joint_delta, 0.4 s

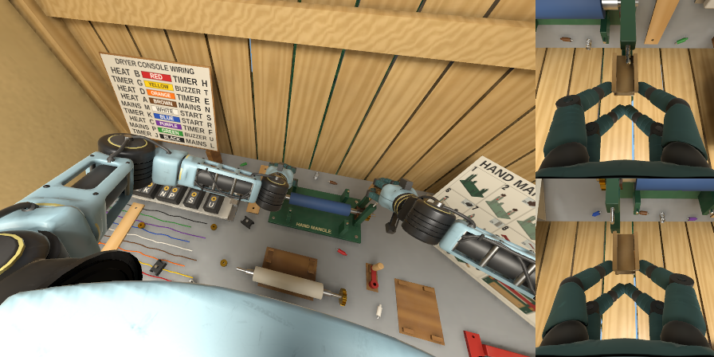R joints 43 69 -76 125 8 -54 -11, 506 -246 1097, 76 3 -64, -3 100 1, 27, tips 18 -20 131, 19 23 131, -19 5 130, -19 -6 130. L joints 64 30 -103 107 7 -75 9, 516 63 1059, 77 0 -64, 0 100 0, 27, tips 18 21 131, 19 -22 130, -19 -5 130, -19 6 130. Torso joints 929. Base. Camera 120 16 1617, 53 13 -84, 24 -97 0

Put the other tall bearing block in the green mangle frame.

R491480469422453550539485t500510497i500483495m500487493r500513493 L500502499502500501500485t500490497i500516494m500514493r500486493 B500500500
